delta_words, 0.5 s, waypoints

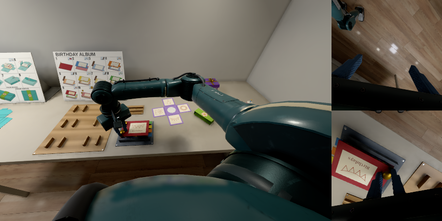R -199 416 297, 1 100 0, -70 1 -71, 21. L -553 235 -277, 0 100 0, -84 0 -54, 110. Base. Head -33 44. Camera 471, 0 70 72, 100 0 0

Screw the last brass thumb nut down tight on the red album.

R left 1 cw 59 close 8 L right 0 B500500500
